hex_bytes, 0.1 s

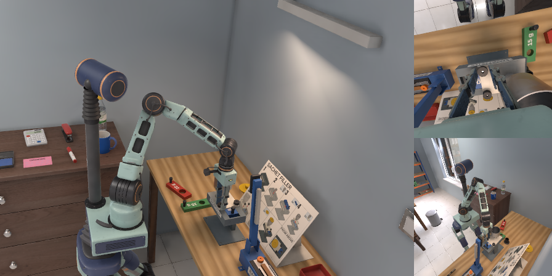R 168 1138 1489, 0 100 0, -46 0 89, 34. Base. Camera 2099, 4 48 88, 100 -9 0

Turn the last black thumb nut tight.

8018007FB800801558C03800800800
